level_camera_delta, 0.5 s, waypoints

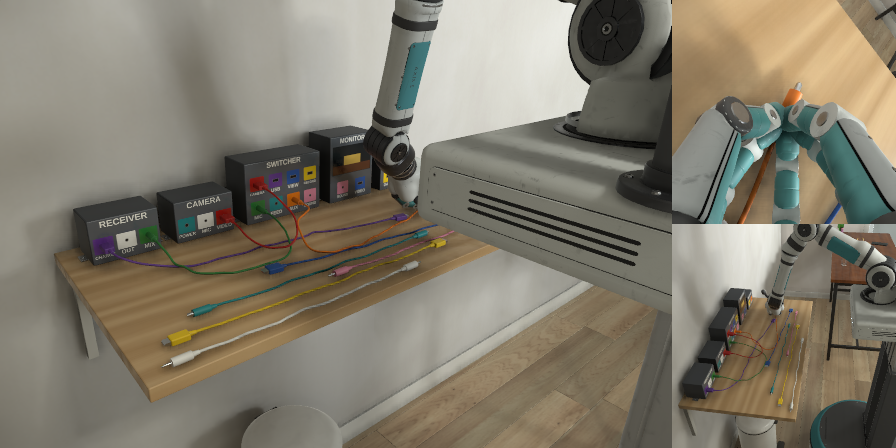R 212 392 1122, 45 66 60, 64 23 -73, 5, tips 0 -10 146, 6 -2 145, 7 8 146, -3 9 146, -8 -4 146. Base. Camera 1336, 0 38 93, 100 -1 0

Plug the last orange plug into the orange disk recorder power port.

R500474500500500500495t500515490i481506486m486483485r510482486l520508486 B500500500
